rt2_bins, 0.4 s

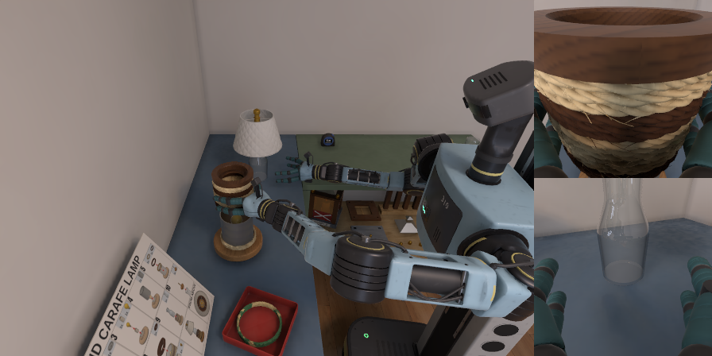R 541 -492 819, 96 -25 -15, -25 -97 0, 112, tips 18 -67 130, 19 67 131, -19 67 130, -19 -67 131. L 655 -103 970, 77 -61 -17, -62 -78 0, 112, tips 19 67 129, 19 -68 129, -19 -66 130, -19 65 131. Base. Camera 447 636 1559, 12 -81 -57, -99 -14 -1

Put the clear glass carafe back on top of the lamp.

0 150 123 120 128 126 124 0 128 128 128 128 128 128 128 128 128 128 128 128 127 128 108 127 126 128 16 128 128 128 128 128 128 128 128 128 128 128 128 128 128 128
